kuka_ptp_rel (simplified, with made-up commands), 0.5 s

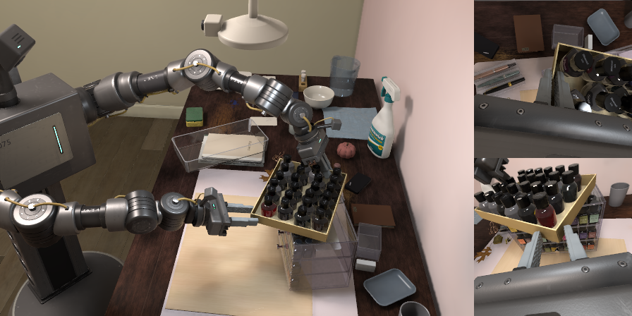R joints 84 -19 -83 41 -18 -4 -100, 700 311 202, 50 82 -28, 85 -52 0, 36. L joints -61 146 31 46 -46 26 -44, 739 590 208, 49 21 -85, 39 -92 0, 7. Torso joints 620. Camera 1289 -299 1049, -57 55 -61, 69 72 -1

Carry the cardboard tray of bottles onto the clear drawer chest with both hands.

R: PTP_REL {A1 -0.24, A2 1.56, A3 0.11, A4 2.91, A5 -0.08, A6 -1.31, A7 0.25}
R: GRIP(51.9)
L: PTP_REL {A1 0.70, A2 0.34, A3 -0.61, A4 -0.21, A5 -0.53, A6 0.59, A7 -0.44}
L: GRIP(8.6)
